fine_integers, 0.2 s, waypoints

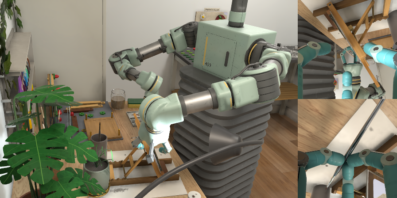R 377 -72 77, 7 11 -99, 23 96 13, 4, tips 0 -14 132, 7 4 133, -6 5 133. L 530 147 222, -36 -50 -78, 93 -28 -25, 59, tips 0 37 147, 32 -19 147, -32 -19 146. Base. Camera 1058 807 763, -55 -72 -42, -81 58 6
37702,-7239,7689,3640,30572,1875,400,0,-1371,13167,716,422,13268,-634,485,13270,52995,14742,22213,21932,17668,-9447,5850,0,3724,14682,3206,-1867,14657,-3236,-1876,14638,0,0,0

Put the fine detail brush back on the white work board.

39770,-7432,4965,5355,30292,2318,0,0,-1089,13037,299,119,12935,-271,119,12952,53005,14761,22195,21936,17675,-9447,5874,0,3749,14687,3232,-1893,14664,-3245,-1872,14661,4,-2,3
